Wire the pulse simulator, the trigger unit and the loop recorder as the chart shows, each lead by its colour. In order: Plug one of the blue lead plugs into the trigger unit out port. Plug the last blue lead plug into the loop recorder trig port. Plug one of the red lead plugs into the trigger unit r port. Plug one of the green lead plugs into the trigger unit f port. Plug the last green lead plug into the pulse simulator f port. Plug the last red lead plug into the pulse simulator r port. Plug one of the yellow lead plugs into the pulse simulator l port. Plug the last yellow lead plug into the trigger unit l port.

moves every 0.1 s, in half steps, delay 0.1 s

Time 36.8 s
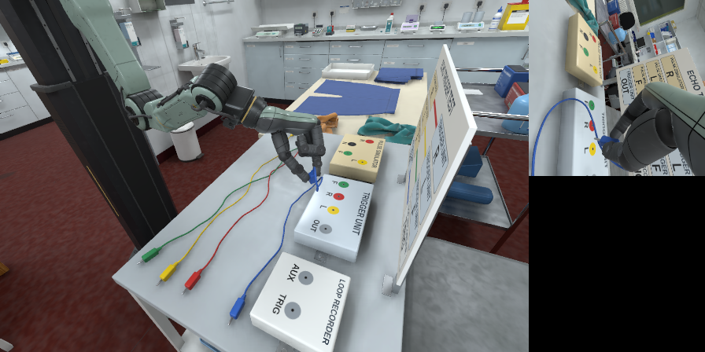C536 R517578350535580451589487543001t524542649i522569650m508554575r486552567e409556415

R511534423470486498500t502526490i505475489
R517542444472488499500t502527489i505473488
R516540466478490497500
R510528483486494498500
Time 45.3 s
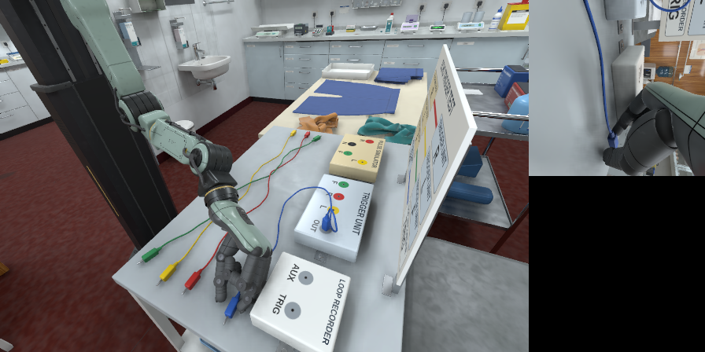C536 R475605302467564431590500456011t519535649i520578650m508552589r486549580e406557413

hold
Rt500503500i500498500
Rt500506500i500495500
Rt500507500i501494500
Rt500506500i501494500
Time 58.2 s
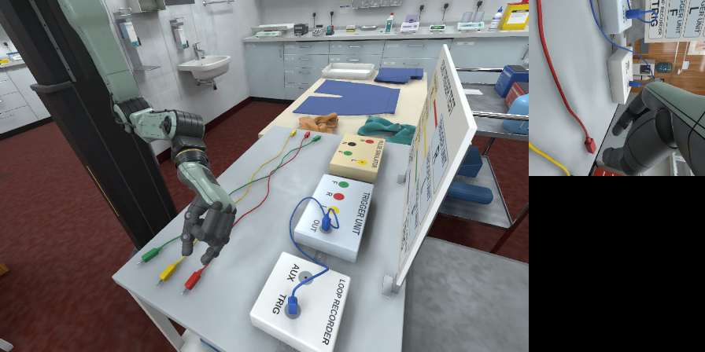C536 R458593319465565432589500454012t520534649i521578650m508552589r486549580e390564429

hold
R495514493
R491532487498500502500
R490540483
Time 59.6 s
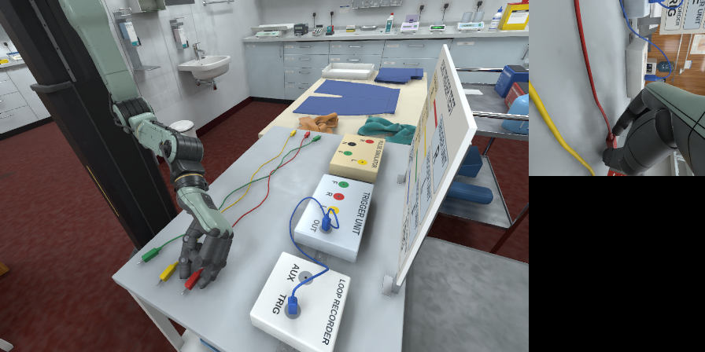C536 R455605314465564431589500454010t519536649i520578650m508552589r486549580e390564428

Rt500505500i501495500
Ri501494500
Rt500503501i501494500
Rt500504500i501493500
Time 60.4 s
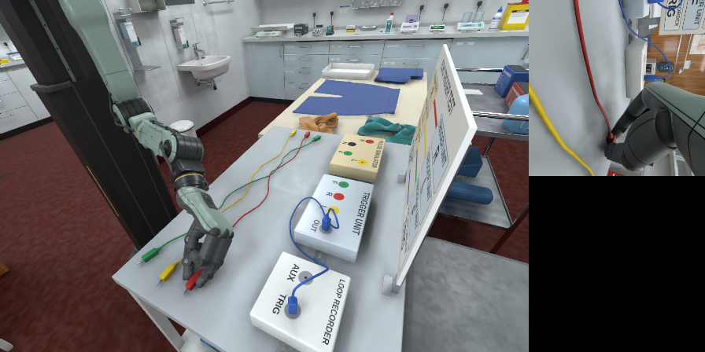C536 R456604314465564431589500454000t520543648i521571650m508552589r486549579e390564428

Rm500500496r500500496
R500504502m500500496r500500497
Rt505526490m500500496r500500497
Rm500500496r500501497
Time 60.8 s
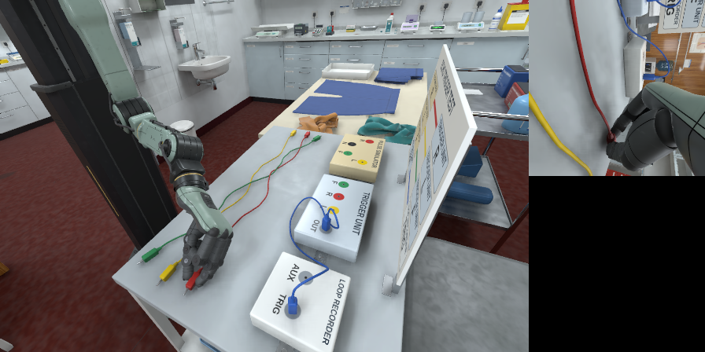C536 R455604313464564432588499453000t518545648i524570650m508553583r486549574e390564428

hold
R500504502t506525490m500500496r500501497
R502480504505504495500
R505452505507508489500t507525490m500501497r500501497
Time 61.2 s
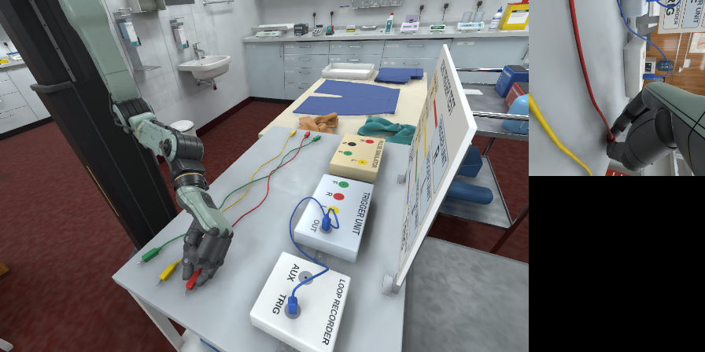C536 R455604314464564432588499453000t518545648i524570650m508553578r486550570e390564428

R510422503510512481500
R513410506513514475500
R523418511513516473500
R530438518515518474500t508526490r500501499
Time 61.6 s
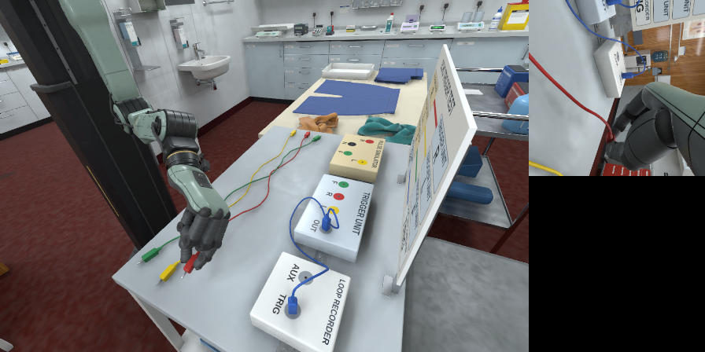C536 R458587315470575441583490445000t519544648i525570650m508554576r486551568e393563425

R538456523515518472500
R541466525515518472500
R543476529515518474500t506520493i500479492m500501499
R545482530513518473500t506512496i499486495
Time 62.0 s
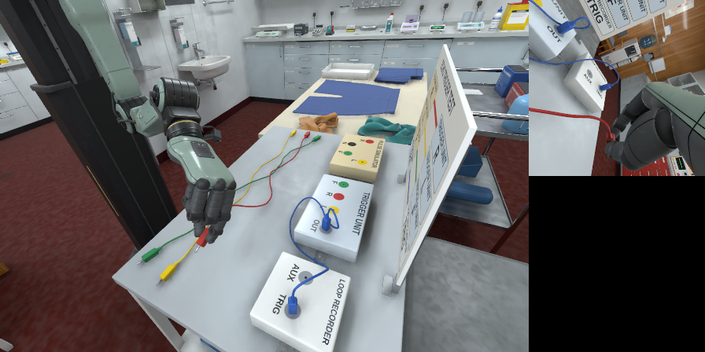C536 R467579321480586454571481433000t520544648i525570650m508554576r486552567e397562423

R547486532513518471500t506513496
R547490532515518472500t504516494i502483494
R549488532515518472500t502519493i503481493
R547488532515518472500t502522492i504478492
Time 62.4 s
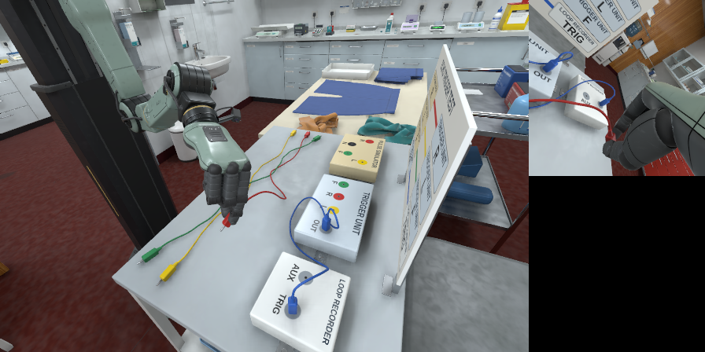C536 R476577328491593464558475422000t524543648i521571650m508555575r486552567e400561422

R547488532515516472500t502524491i505476490
R549490532513516473500t502526489i505473488
R552490534513518471500i503472488
R552490534515518472500
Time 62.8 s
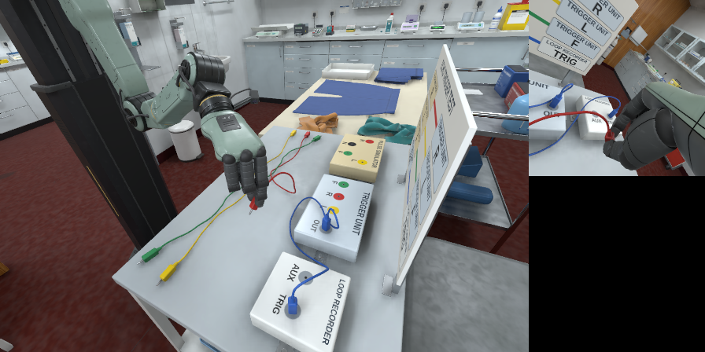C536 R489574336510597476539474412000t522544648i524570650m508555575r486552567e404560423

R554490535515516472500
R558490535513516471500
R562490538513516471500
R566488538515518472500
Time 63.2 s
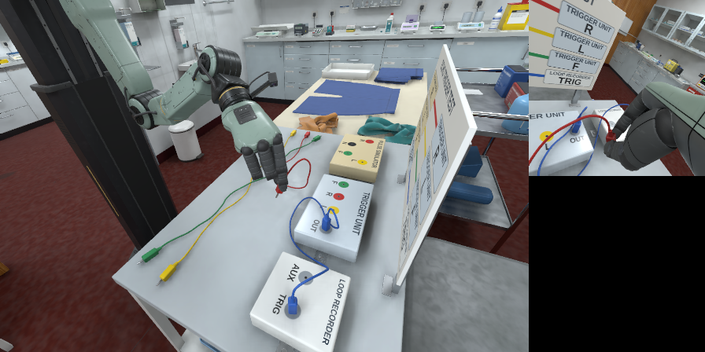C536 R502572345528595484522477405000t522544648i521570650m508555575r486552567e409559424

R570488541515518474500
R574492539513516473500
R572506535513516471500
R565526530515516472500
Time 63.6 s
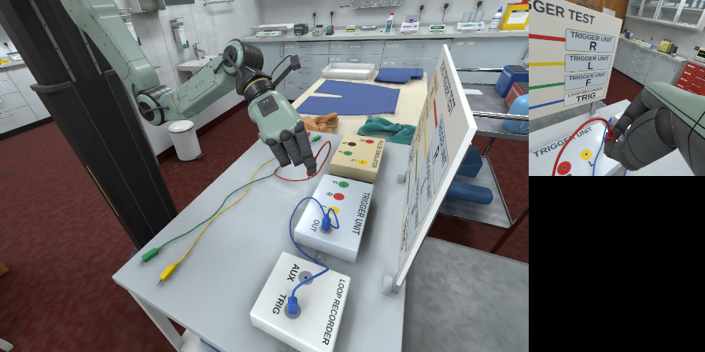C536 R519570353546588489505485401000t522544648i521570650m508555575r486552567e416556425

R552550516513516473500
R539572507513514475500
R526570499510512481500
R516554498506508487500t502526490
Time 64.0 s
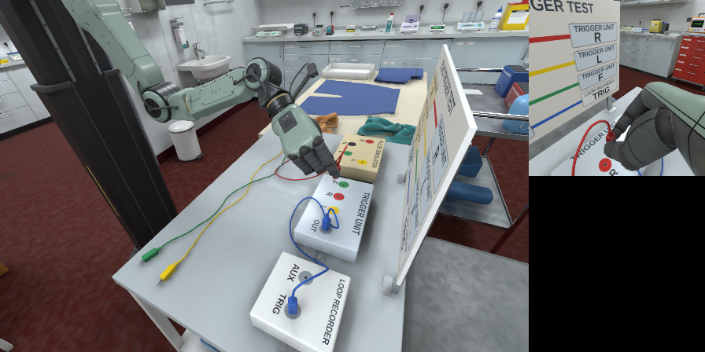C536 R531582357560579492491496400000t522544648i521570650m508555575r486552567e418555426

R506528499
hold
R498500500t502523491i504475490
Rt502516495i503483494
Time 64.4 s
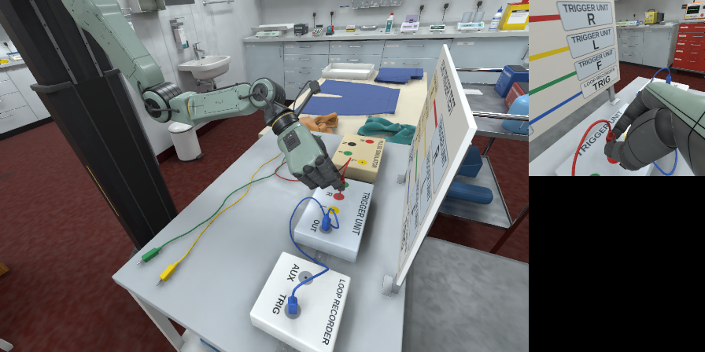C536 R532587357564577491489498401000t521544648i521570650m508555575r486552567e418556426

Rt501511497i502487496
hold
Rt501512496
hold
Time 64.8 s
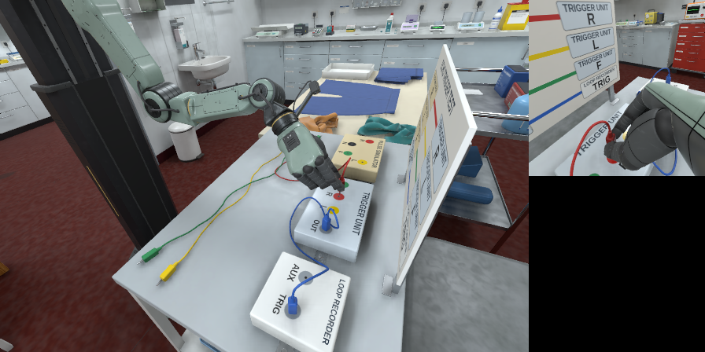C536 R532587357563577491489498401001t521543649i521571650m508555575r486552567e418556426

hold
R500504502498498500500
R500510504498496500500
R500512504
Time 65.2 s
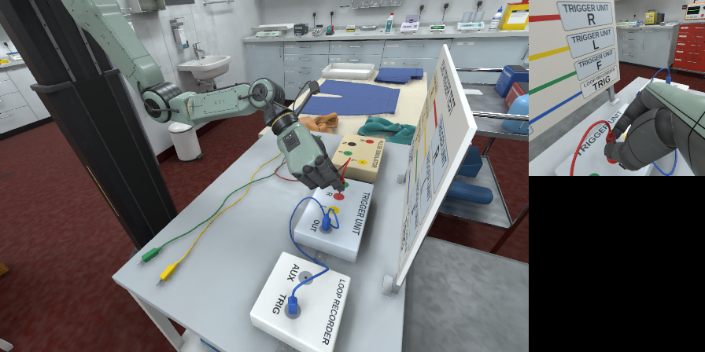C536 R532587357563577491490497401001t521543649i521571650m508555575r486552567e417556426

R500510502
R500510500498500500500
R500508500
R500506500
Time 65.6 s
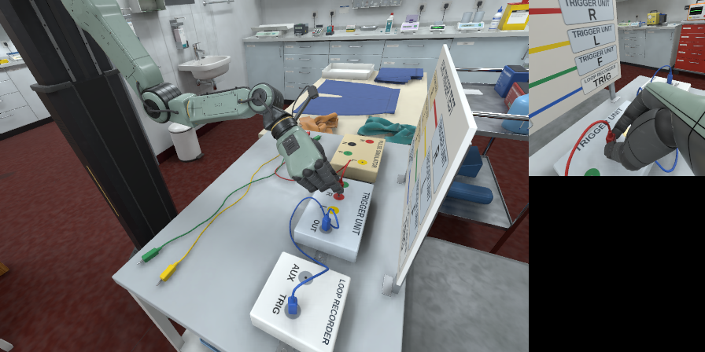C536 R532590357564577491491496401000t521543648i521571650m508555575r486552567e416556427

Rt501515495i503484494
R500504500t501518494i503481493
Rt502520493i504479492
Rt502524491i504475490
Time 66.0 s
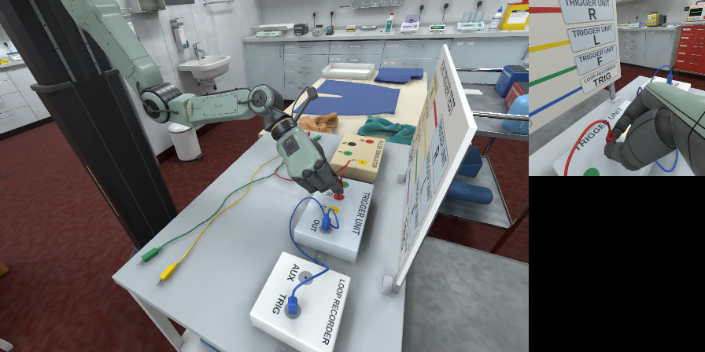C536 R532590357564577491491496401000t521543648i521570650m508555575r486552567e416556427

R500506500t503527489i505473488
R500510500
R502516502t502527489
R502518502t502526490
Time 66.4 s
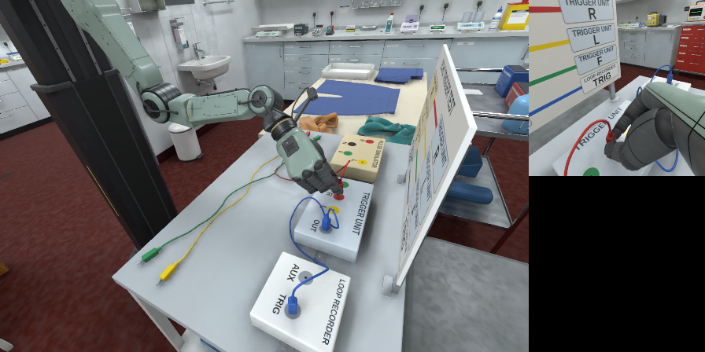C536 R532590357564576491491496401000t521544648i521570650m508555575r486552567e416556427

R502518500
R500522500
R500526502
R500530502
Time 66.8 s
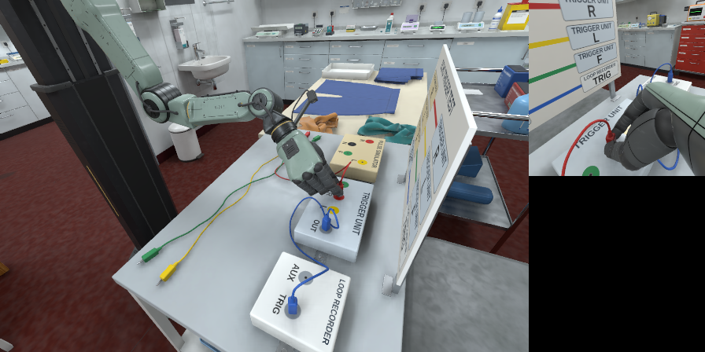C536 R532592357564576491490496401000t521544648i521570650m508555575r486552567e416556427

hold
hold
hold
R500506500
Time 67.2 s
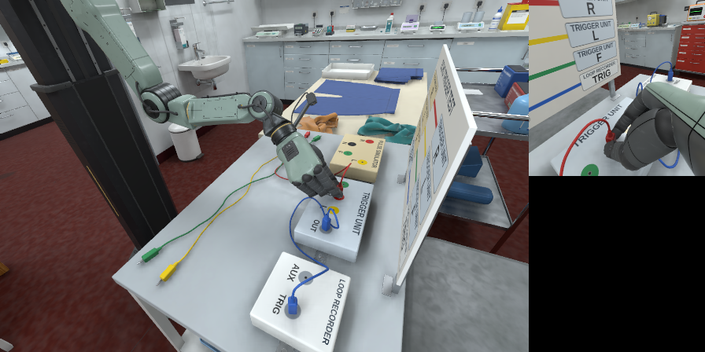C536 R532593357565576491491496401000t522544648i521570650m508555575r486552567e416556427

R502494500
R502494500
Rt501524491i504476490
Rt500516494i503483494
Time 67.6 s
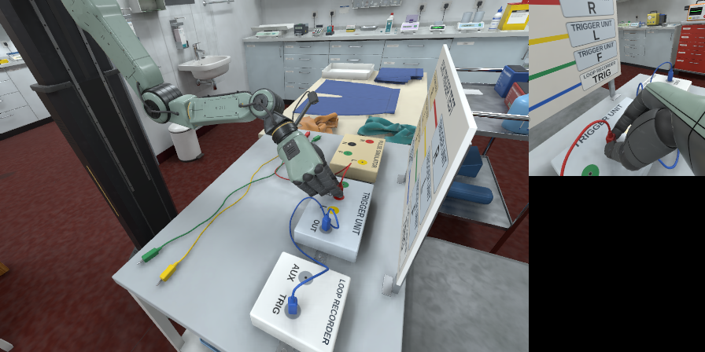C536 R532592357563577491490496401000t520543648i521570650m508555575r486552567e416556427

Rt501517494i503482494
Rt501514495i503485495
R500500500t501505499i501495499
R500502500t501500500i500500499
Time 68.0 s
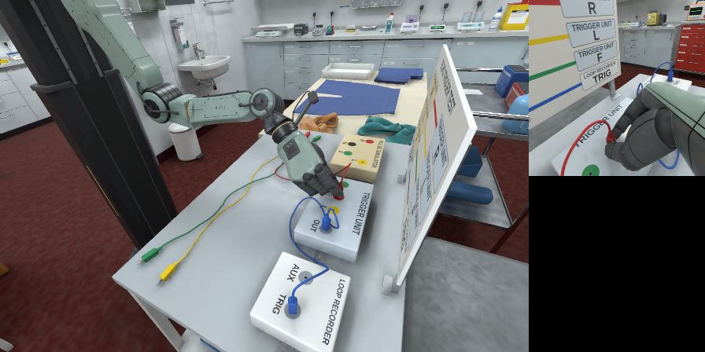C536 R532592357564577491490496401000t520543648i522571650m508555575r486552567e416556427

Rt500499500
R500504500i500500499
Rt500499500i499500500
Rt500497500i499502500
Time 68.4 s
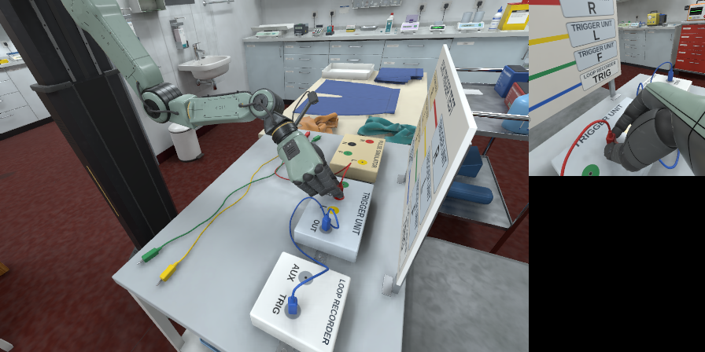C536 R532593357564577491491496401003t520541649i521572650m508555575r486552567e416556427

Rt500493500i499506500m500498503r500498504
Ri499506500m500500505r500497507
Ri500503500m500499506r500497508
R498496502m500497506r500499507
